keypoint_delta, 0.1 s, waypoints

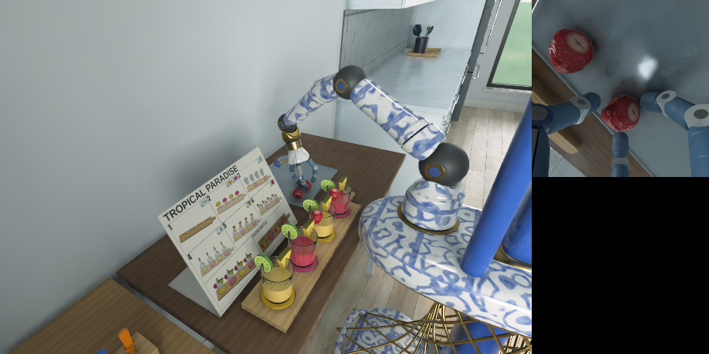R 136 657 1029, 28 93 -24, 22 19 96, 46, tips 0 -31 147, 27 16 147, -27 16 147. Base. Camera 691, -2 52 85, 100 4 0

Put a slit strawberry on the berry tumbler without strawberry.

R499500500503500507500498494t500505500i497498500m504497500 B500500500
